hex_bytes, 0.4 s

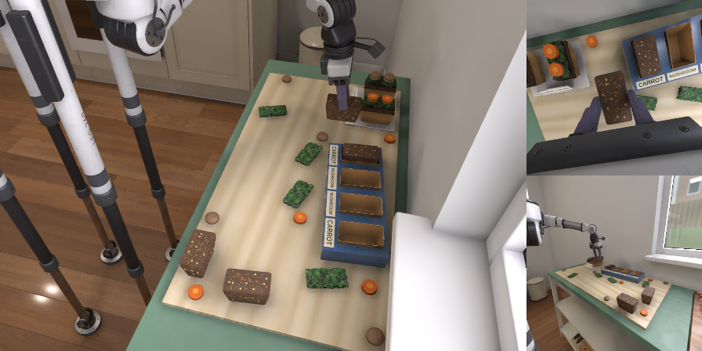R 196 591 846, 20 98 -4, -22 0 -98, 45. Base. Camera 1545, 0 71 70, 100 0 0

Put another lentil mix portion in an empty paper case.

98CC6B88E81480D7819A5800800800
